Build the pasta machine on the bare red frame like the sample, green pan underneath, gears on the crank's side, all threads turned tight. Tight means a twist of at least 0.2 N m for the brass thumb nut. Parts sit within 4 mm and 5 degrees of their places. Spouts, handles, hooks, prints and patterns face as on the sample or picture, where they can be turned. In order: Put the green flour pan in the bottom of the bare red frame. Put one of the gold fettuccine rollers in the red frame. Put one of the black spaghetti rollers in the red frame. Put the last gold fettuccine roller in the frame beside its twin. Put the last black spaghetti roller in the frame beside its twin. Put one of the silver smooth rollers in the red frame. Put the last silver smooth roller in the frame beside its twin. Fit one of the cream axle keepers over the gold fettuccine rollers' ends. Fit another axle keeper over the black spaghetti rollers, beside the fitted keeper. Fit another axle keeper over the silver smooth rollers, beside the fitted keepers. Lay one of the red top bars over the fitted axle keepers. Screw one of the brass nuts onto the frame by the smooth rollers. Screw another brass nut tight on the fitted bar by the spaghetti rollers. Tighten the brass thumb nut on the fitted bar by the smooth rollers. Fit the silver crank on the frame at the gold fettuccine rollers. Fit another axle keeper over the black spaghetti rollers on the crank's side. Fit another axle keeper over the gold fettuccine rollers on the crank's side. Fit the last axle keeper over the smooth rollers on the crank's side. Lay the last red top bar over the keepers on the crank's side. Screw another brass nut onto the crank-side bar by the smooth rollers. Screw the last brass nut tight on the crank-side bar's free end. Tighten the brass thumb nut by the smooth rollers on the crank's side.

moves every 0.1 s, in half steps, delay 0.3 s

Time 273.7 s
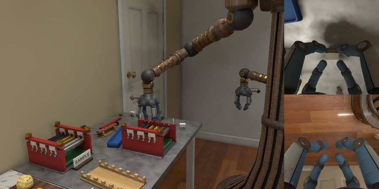C513 R699642720501600501404501473031t500475678i526500679m500526678r474500679e762581637 L505623600500600500460500592041t500531678i530500677m500470677r469500677e581517661

hold
hold
Lt500497500i498500500m500503500r502500500
Lt500491500i493500500m500509500r508500500
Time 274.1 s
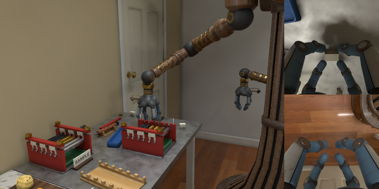C513 R699642720501600501404501473031t500475678i526500679m500526678r474500679e762580637 L505624600500600500461500592048t500534679i533500678m500466679r466500679e581516661

Lt500494500i495500500m500506500r506500500
Lt500496498i494500498m500506497r506500498
Lt500496498i494500498m500506497r506500497
Li493500498m500506498r507500498
Lt500496499i494500498r506500498
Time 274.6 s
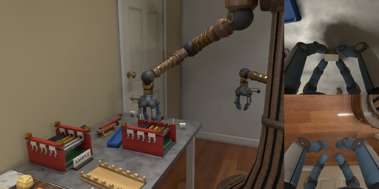C513 R699642720501600501404501473031t500475678i526500679m500526678r474500679e762580637 L505624600500600500461500592035t500527679i528500678m500472679r472500679e581516661

Lm501504499
hold
Lr506501497
hold
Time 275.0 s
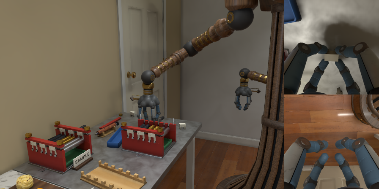C513 R699642720501600501404501473031t500475678i526500679m500526678r474500679e762580637 L505624600500600500461500592032t500526678i527500679m499474678r473499679e581516661

hold
L501496498
L501482498
L501466498
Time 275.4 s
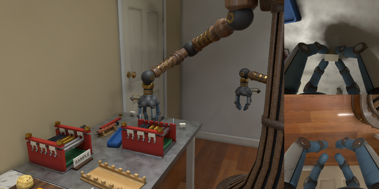C513 R699642720501600501404501473031t500475678i526500679m500526678r474500679e762580637 L505624600500600500461500592032t500526678i527500679m499474678r473499678e581516661

L499442494501506498500i494499497r506502498
L500422487501514498500
L498412470500532500500
L496416453500554500500
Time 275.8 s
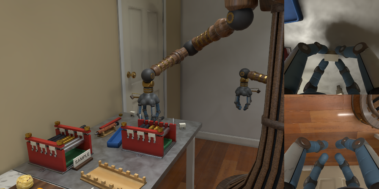C513 R699642720501600501404501473031t500475678i526500679m500526678r474500679e762580637 L505616600500600500462500593032t500526678i527500678m499474678r473500678e581513662

L494434439500570500500e472510483
L492454433500578500500e466522476
L492468430500582500500
L494476429501584498500
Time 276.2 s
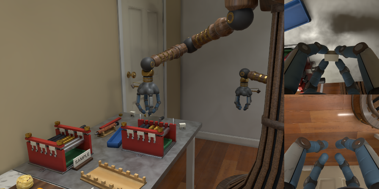C513 R699642720501600500404501473031t500475678i526500679m500526678r474500679e762580637 L504600593499600500491500600032t500526678i527500678m499474678r472500679e578512662

L494478429500582497500
L493478431500582500500m502504499r506503498e465544457
L492478433500580500500e466540456
L494482437500574500500e469540455
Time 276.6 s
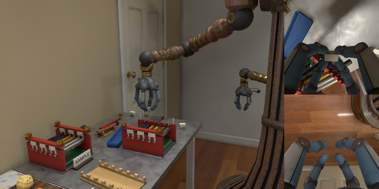C513 R699642720501600501404501473031t500475678i526500679m500526678r474500679e762581637 L503593578500600501552499585032t500526678i527500678m499474678r472500679e570521653

L498502450500558500500e481536462
L499520466500540500500
L500526484500520500500
L501526496
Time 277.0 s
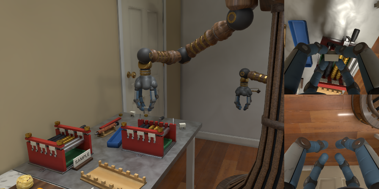C513 R699642720501600501404501473031t500475678i526500679m500526678r474500679e762580637 L501589564501600500590499543032t500526679i527500678m499474679r472500679e564530644

L501516498
Lm503503498r507502497
hold
L503498500
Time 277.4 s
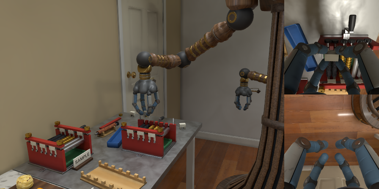C513 R699642720501600501404501473031t500475678i526500679m500526678r474500679e762580637 L501595561501600500595499530032t500526679i527500678m499474679r472500679e564534641

hold
hold
hold
hold
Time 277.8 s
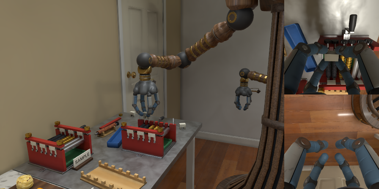C513 R699642720501600501404501473031t500475678i526500679m500526678r474500679e762580637 L501595561501600500595499531032t500526679i527500678m500474678r473500679e564534641

hold
L502512501499498502500
L503524502498496503500
L503528502
L501528498
L501524498
L501516498
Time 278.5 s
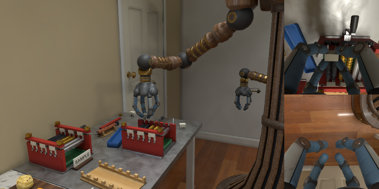C513 R699642720501600501404501473031t500475678i526500679m500526678r474500679e762580637 L501599561499600499595501532032t500526679i527500678m500474678r473500679e567536642

hold
hold
hold
Lt500499500i497499499m501501500r503501499
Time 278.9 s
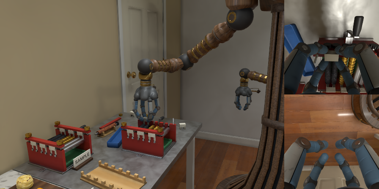C513 R699642720501600501404501473031t500475678i526500679m500526678r474500679e762580637 L501604561500600499595501532032t500526679i527500678m500474678r473500679e568537641

Lt500501500i499500500m500501500r501500500
Li501500500m500499500r499500500
Lt500502500i502500500m500498500r498500500
L501500498t500502500i502500500m501497500r498500500
Lt500503500i503500500m501497500r497501500
Lt500505500i504500500m500495500r495500500
Lm500496500
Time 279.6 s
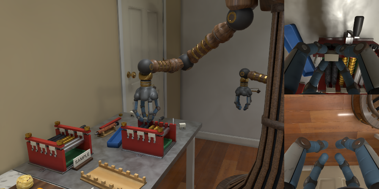C513 R699642720501600501404501473031t500475678i526500679m500526678r474500679e762580637 L501604561499600499595501532037t500529679i529501679m499472679r471500679e568537641

Lr498500499
Lm500498500
hold
hold
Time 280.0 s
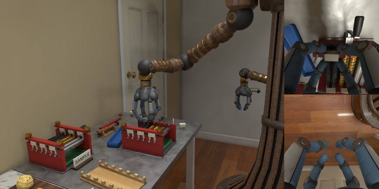C513 R699642720501600501404501473031t500475678i526500679m500526678r474500679e762580637 L501604561499600499595501532047t500533679i533501679m500467679r467500678e568537641

L501490498
L501474498e494486508
L499454507e493478515
L497438520e497472520
L492444539500502500500e507472526
L485472564500504500500e524478531
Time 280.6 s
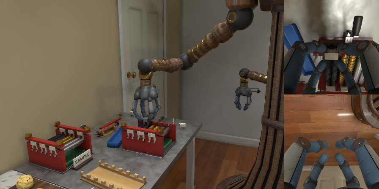C513 R699642720501600501404501473031t500475678i526500679m500526678r474500679e762581637 L501600562499600499595501532047t500533679i533501679m500466679r467500678e567535642

L480502586500504500500e537484534
L476518598500506500500e544490532
L476526601500506500500e542492528
L476528601e537492524
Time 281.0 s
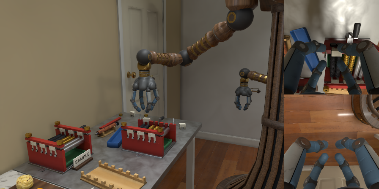C513 R699642720501600501404501473031t500475678i526500679m500526678r474500679e762581637 L498591573499600499595501531047t500533679i533501679m500466679r467500678e571530649

L475528603502504501500e532492520
L475528603502506501500e528492517
L475530605502506501500e522492515
L474528604502506501500e516492512
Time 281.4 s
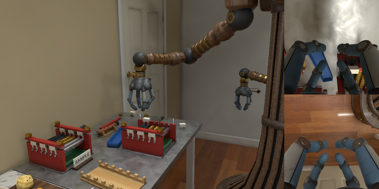C513 R699642720501600501404501473031t500475678i526500679m500526678r474500679e762580637 L492597596499600499596501528047t500533679i533501679m500466679r467500678e580528655

L475528603502506501500e509494507
L475528603502506501500e503494505
L475528603502506501500e498494503
L475528603502506501500e492494501
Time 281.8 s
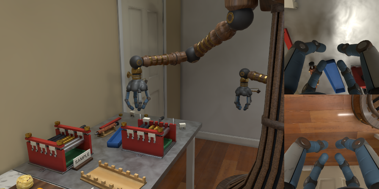C513 R699642720501600501404501473031t500475678i526500679m500526678r474500679e762580637 L486604619500600499597501523047t500533679i533501679m500466679r467500678e583526657

L476526595e487494497
L478522587503504502500e481494495
L482516568
L488512544502504501500
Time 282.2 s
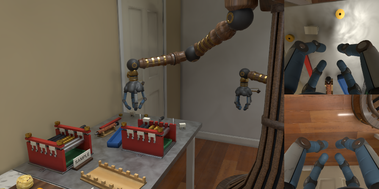C513 R699642720501600501404501473031t500475678i526500679m500526678r474500679e762581637 L481611643500600499598500519047t500533679i533501679m500466679r467500678e582525658

L494506523
hold
hold
hold
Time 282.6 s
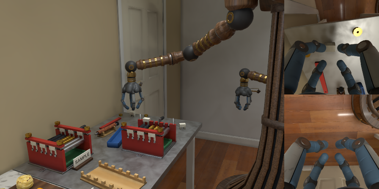C513 R699642720501600501404501473031t500475678i526500679m500526678r474500679e762580637 L477615656500600499599500516047t500533679i533501679m500466679r467500678e580524657

hold
hold
L498500496
hold
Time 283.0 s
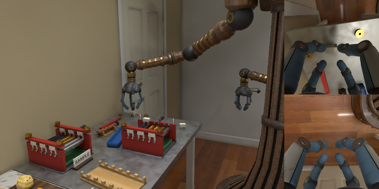C513 R699642720501600501404501473031t500475678i526500679m500526678r474500679e762580637 L477615657499600499599501516047t500533679i533501679m500466679r467500678e580524657

hold
hold
L502510497501500498500
L502522497
L501530498
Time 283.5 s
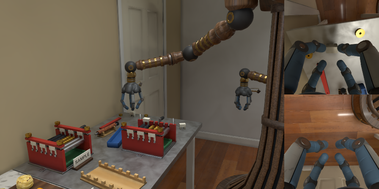C513 R699642720501600501404501473031t500475678i526500679m500526678r474500679e762580637 L476615657499600499599501516047t500533679i533501679m500466679r467500678e579524656

L501532498
L502526497
L501518498
hold
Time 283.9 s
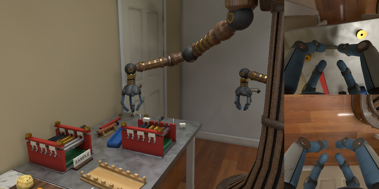C513 R699642720501600501404501473031t500475678i526500679m500526678r474500679e762580637 L477620657500600500599500516047t500533679i533501679m500466679r467500678e578527654

L501500498
hold
hold
Lt500497500i498499500m500502500r502500500
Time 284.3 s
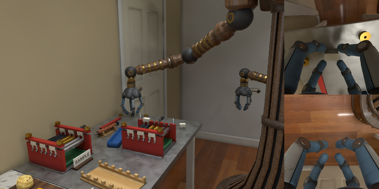C513 R699642720501600501404501473031t500475678i526500679m500526678r474500679e762580637 L477624656500600500599500516047t500533679i533501679m500466679r467500678e578528654

Lt500492500i492499500m500508500r507500500
Lt500494500i495500500m500506500r505500500
Lt500496498i494500498m500506498r505500498
Lt500496498i494500497m500506497r506500498
Li494500498r506500498
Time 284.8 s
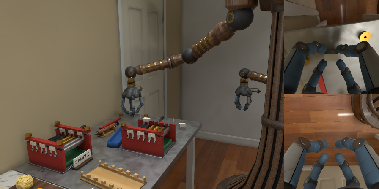C513 R699642720501600501404501473031t500475678i526500679m500526678r474500679e762580637 L477624657500600500599500516036t500527679i528500679m500471679r471500679e578528654

hold
hold
Li496499498
Lm501504499r505501498
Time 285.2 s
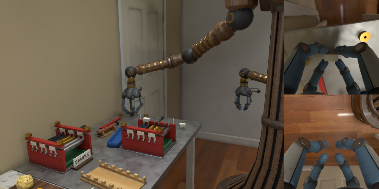C513 R699642720501600501404501473031t500475678i526500679m500526678r474500679e762580637 L477624657500600500599500516033t500526678i527501678m499473678r473500678e578528654

Li496498498
hold
L501496498
L501482498e497486508
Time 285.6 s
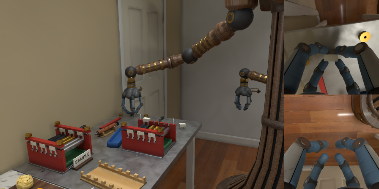C513 R699642720501600501404501473031t500475678i526500679m500526678r474500679e762580637 L477624657500600500599500516033t500526678i526501678m499473678r473500678e578528654

L501464496
L507444485502498501500
L512436469
L519448446501498498500
